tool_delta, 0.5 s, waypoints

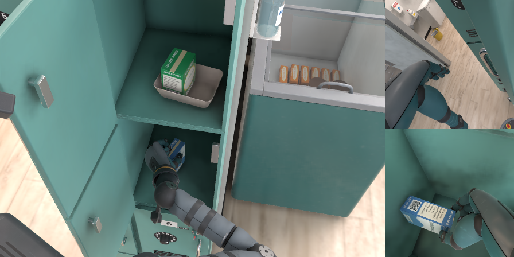R -46 955 659, 48 48 73, -83 -2 55, 18, tips 15 23 124, 15 68 125, 6 44 67, -9 40 59, -21 39 53. L -313 485 297, 0 100 0, 57 0 -82, 96, tips 15 12 123, 21 -106 124, 4 -106 125, -13 -107 122, -28 -104 102. Camera 1957, 1 79 61, 100 -1 0

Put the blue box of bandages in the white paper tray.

R448494439493510485485t501512498i502488497m500501497r499501498l500501498 L500500500
